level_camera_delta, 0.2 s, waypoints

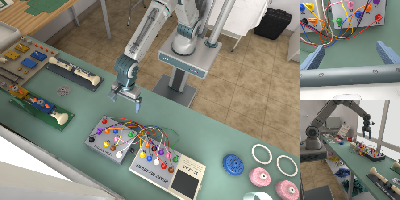R -78 691 384, -7 99 -15, -89 0 45, 110. Base. Camera 958, 4 86 51, 100 -5 0

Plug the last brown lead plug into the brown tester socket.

done
